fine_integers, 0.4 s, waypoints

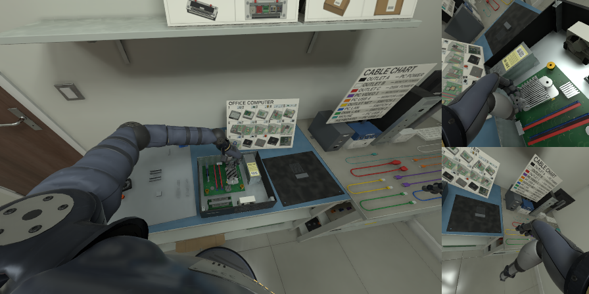R 410 -410 374, 0 0 -100, 100 0 0, 96, tips 15 -12 123, 21 106 124, 4 106 125, -13 107 122, -28 104 102. L 551 142 64, -10 16 -98, -50 84 19, 11, tips 17 -33 124, 23 -60 124, 6 -59 125, -11 -43 56, -22 -42 51. Base. Camera 122 28 728, 60 24 -76, 37 -93 0
40962,-40956,37408,22215,22213,-4,9600,1495,-1205,12306,2111,10565,12424,395,10633,12532,-1254,10669,12162,-2815,10436,10223,55076,14229,6447,8199,-29689,-2834,1120,1673,-3331,12419,2328,-6006,12438,587,-5897,12468,-1052,-4267,5597,-2195,-4164,5112,0,0,0

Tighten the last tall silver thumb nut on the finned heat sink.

40992,-40971,37390,22214,22214,-6,9600,1492,-1200,12307,2112,10562,12425,393,10631,12533,-1256,10666,12164,-2816,10434,10224,55225,14244,6485,13702,-27040,-2980,2030,1659,-2840,12455,2354,-6511,12464,642,-6427,12510,-1074,-4276,5584,-2153,-4163,5120,2,1,-4
